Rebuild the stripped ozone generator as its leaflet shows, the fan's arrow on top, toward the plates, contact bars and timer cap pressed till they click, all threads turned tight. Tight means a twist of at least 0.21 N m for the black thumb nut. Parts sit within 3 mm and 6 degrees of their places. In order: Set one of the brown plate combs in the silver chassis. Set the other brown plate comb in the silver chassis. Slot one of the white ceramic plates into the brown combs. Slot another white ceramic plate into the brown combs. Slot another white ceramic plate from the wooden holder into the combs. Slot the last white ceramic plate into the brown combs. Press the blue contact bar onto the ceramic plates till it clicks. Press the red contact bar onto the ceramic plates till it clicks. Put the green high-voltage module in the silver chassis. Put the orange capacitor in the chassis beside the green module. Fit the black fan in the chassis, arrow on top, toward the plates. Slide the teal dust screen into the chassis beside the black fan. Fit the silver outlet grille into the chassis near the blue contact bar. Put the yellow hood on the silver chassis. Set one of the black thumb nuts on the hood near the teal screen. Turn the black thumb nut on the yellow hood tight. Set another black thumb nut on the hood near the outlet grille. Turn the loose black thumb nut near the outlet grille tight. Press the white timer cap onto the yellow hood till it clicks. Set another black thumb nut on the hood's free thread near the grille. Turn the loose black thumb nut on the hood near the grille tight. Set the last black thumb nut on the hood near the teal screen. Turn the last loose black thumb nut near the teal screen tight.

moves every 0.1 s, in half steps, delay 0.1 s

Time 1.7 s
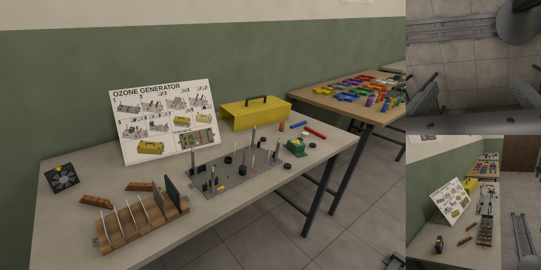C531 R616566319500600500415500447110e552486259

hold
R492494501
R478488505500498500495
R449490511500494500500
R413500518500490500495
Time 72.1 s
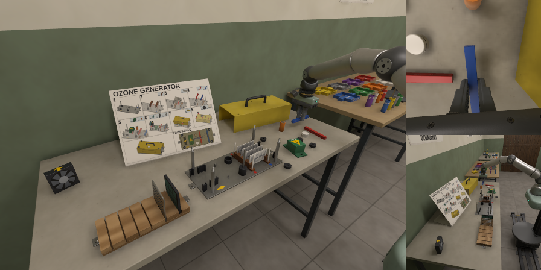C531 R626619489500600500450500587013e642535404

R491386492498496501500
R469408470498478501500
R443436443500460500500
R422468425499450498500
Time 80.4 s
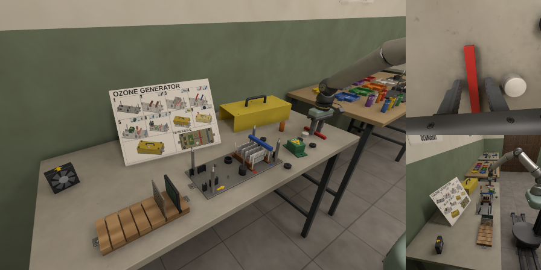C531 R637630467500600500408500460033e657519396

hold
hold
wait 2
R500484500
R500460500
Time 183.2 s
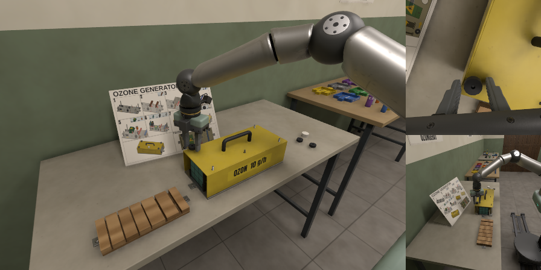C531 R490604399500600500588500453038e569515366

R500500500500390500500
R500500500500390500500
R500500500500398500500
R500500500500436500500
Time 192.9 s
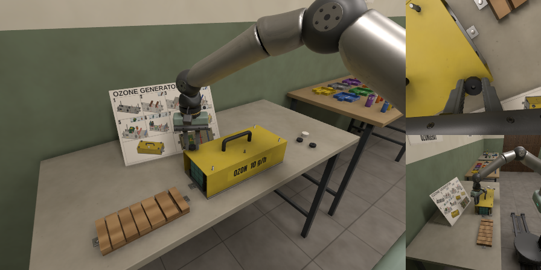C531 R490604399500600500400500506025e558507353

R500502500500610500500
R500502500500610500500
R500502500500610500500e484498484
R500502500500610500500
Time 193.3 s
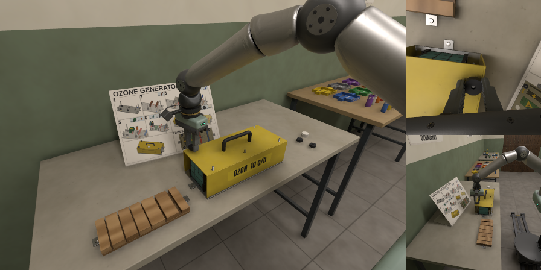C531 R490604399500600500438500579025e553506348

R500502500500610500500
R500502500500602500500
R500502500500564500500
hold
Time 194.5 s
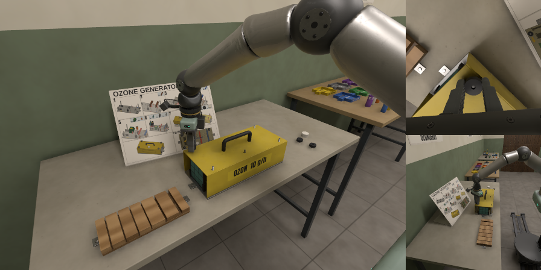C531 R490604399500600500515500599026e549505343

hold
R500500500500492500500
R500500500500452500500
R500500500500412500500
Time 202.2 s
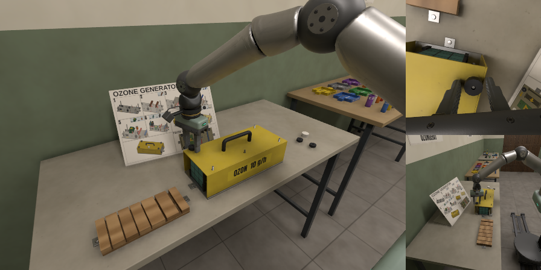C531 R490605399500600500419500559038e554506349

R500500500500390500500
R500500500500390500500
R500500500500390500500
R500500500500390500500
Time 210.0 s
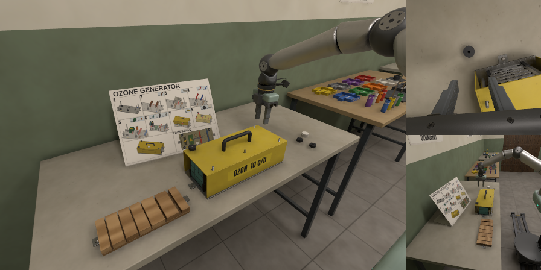C531 R565604449500600500543500410046e611514378

R516576511500484500500e506550519
R506550504502494499500e501528510
R503522501
R500508500
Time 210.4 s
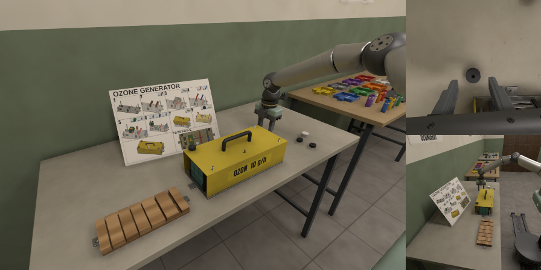C531 R570621452500600500557500418046e614525382

hold
hold
R498508501
R497518499
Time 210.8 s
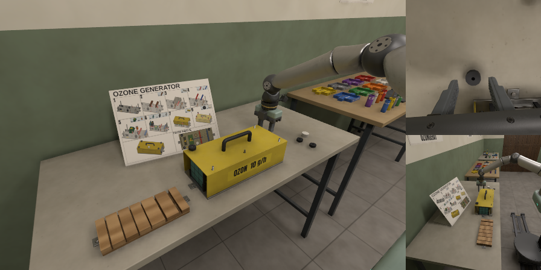C531 R570622453500600500556501417046e614526382

R498528501
R500530500
R500528500
R500522500
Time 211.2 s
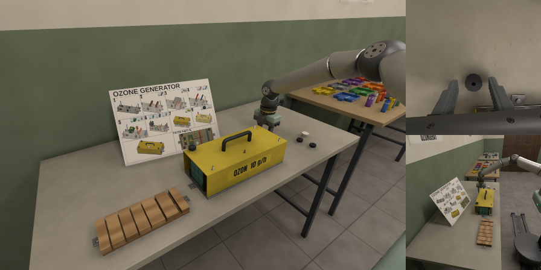C531 R570628453500600500556500417046e613529383

hold
hold
R499500498500500500460
R499500498500500500460
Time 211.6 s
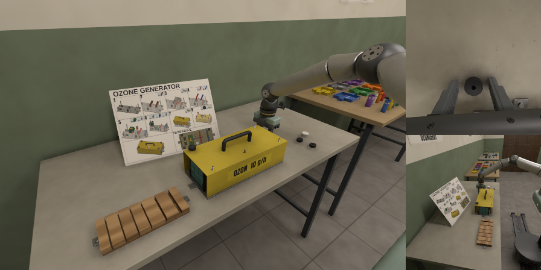C531 R570630453500600500556501417046e612531383

R500500500500500500460
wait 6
R498502501
hold
R500500500
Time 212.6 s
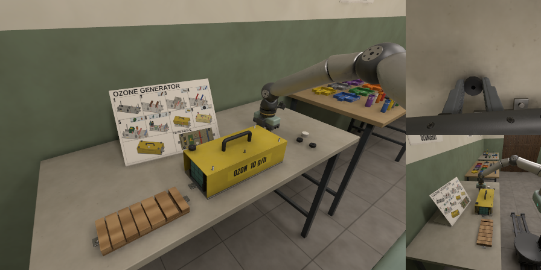C531 R569630453500600500556500417027e612531383

hold
R500498500
R500486500
R500468500
R500438500
R497410499499496498500
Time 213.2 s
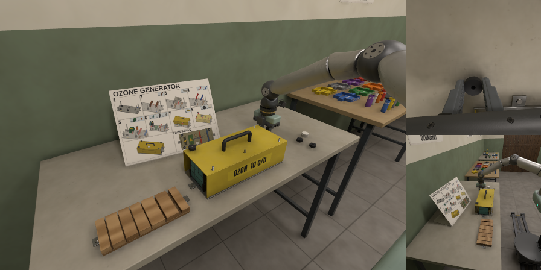C531 R569627453500600500556501417027e613528383

R494394496499490498500
R489390491498482501500
R479396482498464501500
R469410470500446500500e506458481
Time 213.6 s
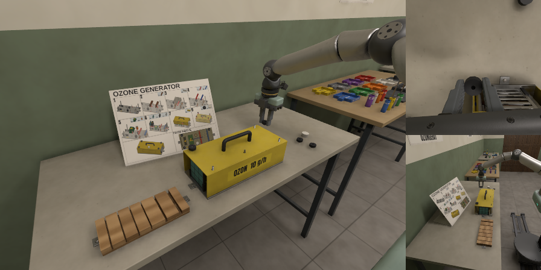C531 R568604451500600500563500422027e613516379

R459440465500436500500
R458470463500432500500
R458492463500432500500
R462502468500438500500
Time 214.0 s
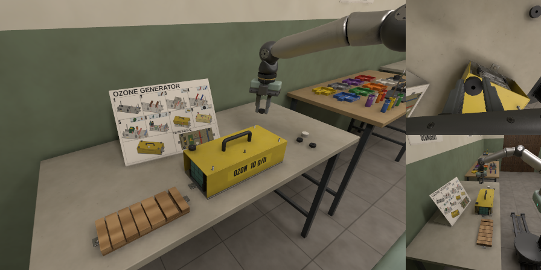C531 R560591444500600500591500459027e614509375

R473512477498456501500
R485520486498476501500
R494514494500490500500
hold
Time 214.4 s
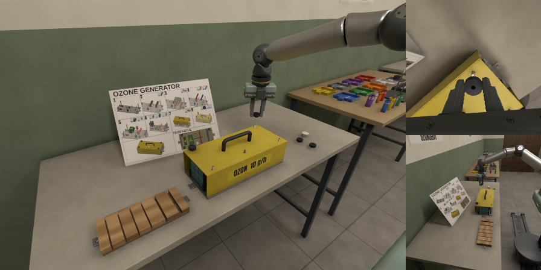C531 R554593439500600500600500492027e613509375

hold
R501500502500500500500
hold
R500504500
R502514499
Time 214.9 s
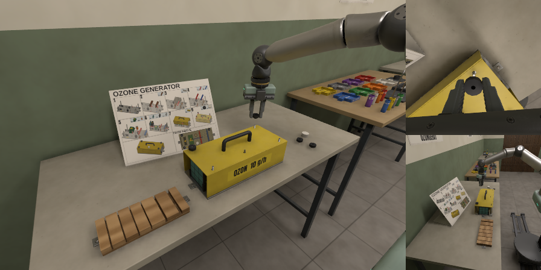C531 R553593439500600500600500494027e613510375

R502526499
R500530500
R500526500
R500518500
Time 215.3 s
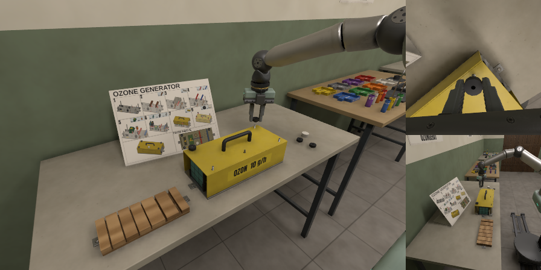C531 R554598439500600500600500494027e613512376

R500512500
R500510500
R500510500
R500508500
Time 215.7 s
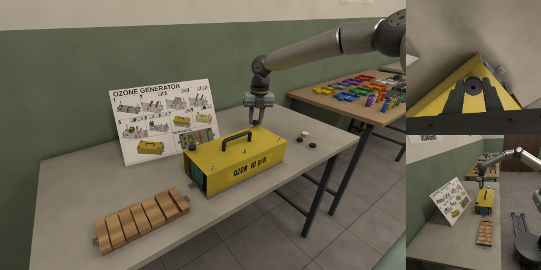C531 R554601439500600500600500494027e613513377

hold
hold
hold
R500506500
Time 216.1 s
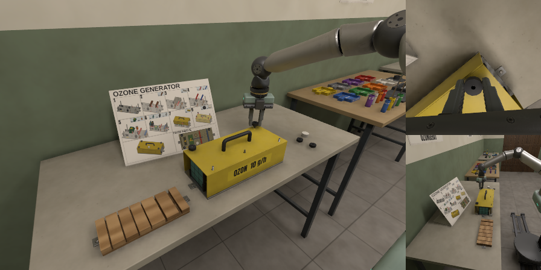C531 R554602439500600500600500494027e613513377

R500514500500508500500
R500512500500548500500e496502501
R501504502500592500500
R501504502500612500500
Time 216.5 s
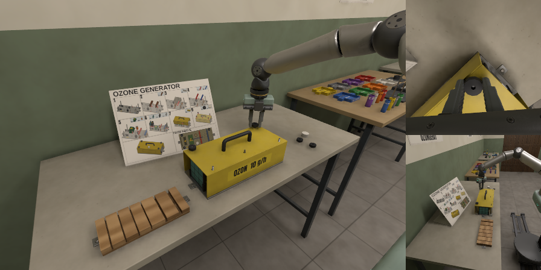C531 R554604439500600500598500478027e612514377

R501504502500616500500
R501504502500616500500
R501504502500616500500
R501504502500616500500e476486491
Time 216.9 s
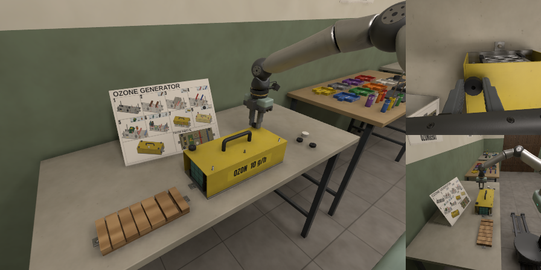C531 R554604439500600500547500412027e607509375

R501504502500616500500
R501504502500616500500
R500504500499616498500
R500504500499616498500
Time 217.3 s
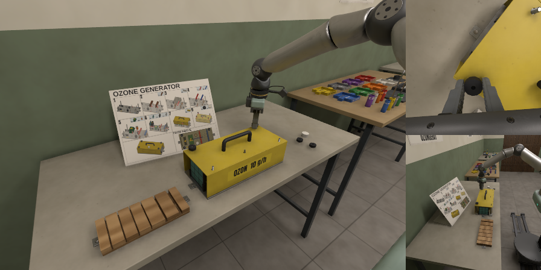C531 R554604439500600500462500407027e601506372

R500504500500616500500e473492490
R500504500500616500500
R500504500500616500500
R500504500500616500500
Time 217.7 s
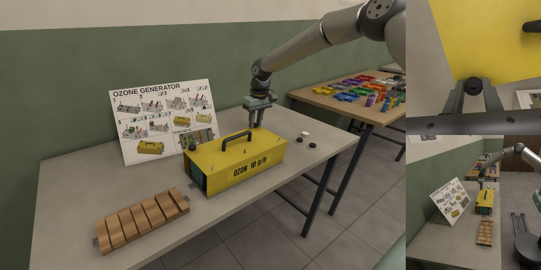C531 R554604439500600500405500470027e595503370

R500504500500616500500
R500504500500616500500
R500504500500616500500
R500504500500616500500e474500492
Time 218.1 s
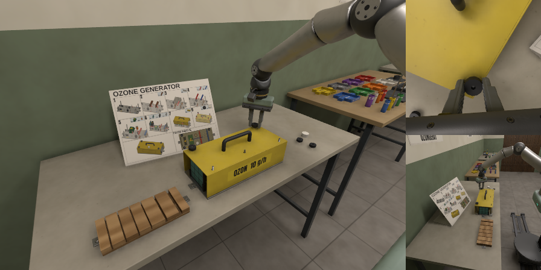C531 R554604439500600500416500554027e587502367

R500504500500616500500
R500504500500616500500
R498504501500616500500
R498502501500616500500
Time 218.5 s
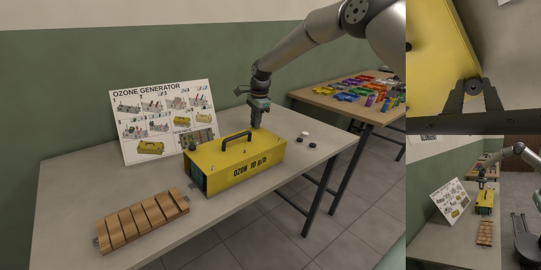C531 R554604439500600500488500599027e581502364

R498502501500608500500
R498502501500566500500
R499502503500524500500
hold
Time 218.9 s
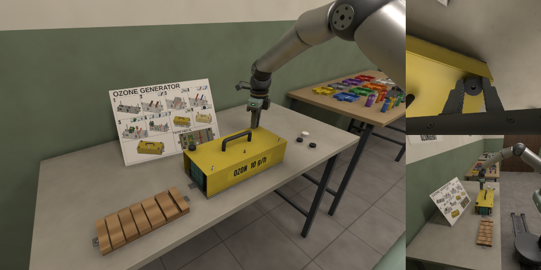C531 R554604439500600500557500582027e575502362

hold
hold
R498502501500500500511
hold
hold
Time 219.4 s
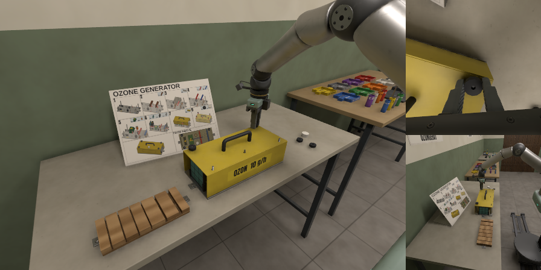C531 R554604439500600500558500581035e575502362

hold
R500500500500492500500
R500500500500452500500
R502500499500410500500
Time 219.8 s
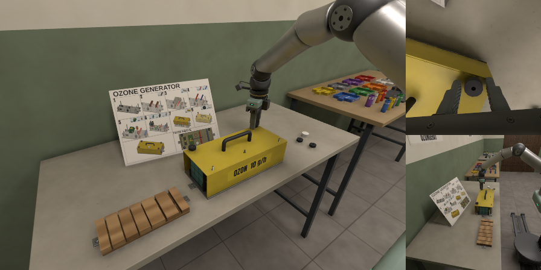C531 R554604439500600500556500583038e575502362

R502500499500394500500e537496515
R500500500498390501500
R501500502498388501500
R498500501501390502500
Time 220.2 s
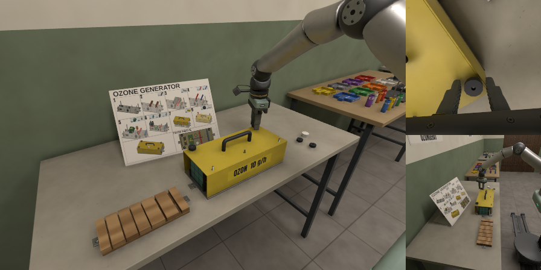C531 R554604439500600500484500599038e582502365

R500500500501390502500
R500498500500390500500
R500500500500390500500
R500500500500390500500
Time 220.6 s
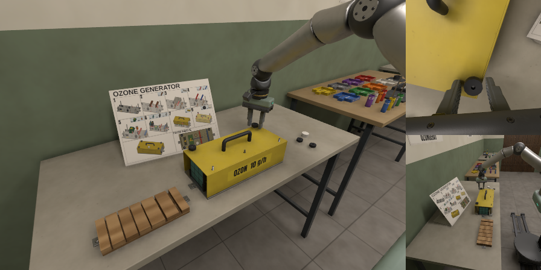C531 R554604439500600500415500553038e588502367

R502500499500390500500
R500500500500390500500e534508514
R500500500500390500500
R500500500500388500500
